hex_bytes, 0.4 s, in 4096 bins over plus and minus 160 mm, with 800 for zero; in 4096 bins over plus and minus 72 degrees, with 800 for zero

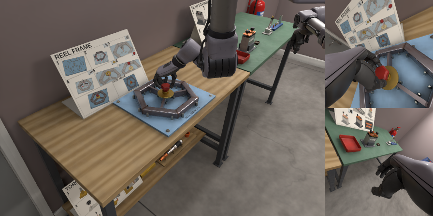R 675 500 1131, 0 100 0, 18 0 98, 36, tips 15 21 124, 23 73 125, 5 73 126, -11 40 66, -27 38 59. L 19 605 944, 1 100 -1, 98 -1 -18, 38, tips 15 -19 124, 23 -73 125, 5 -71 125, -11 -40 61, -27 -37 55. Base. Camera 1546, 0 62 79, 100 -1 0

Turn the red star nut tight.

8008008008008008009EB8008008008008008008008008008008008008008008008018077FF8067F1CCAC198008008008008008008008008007FF7F97DA8007FA7ED800800800
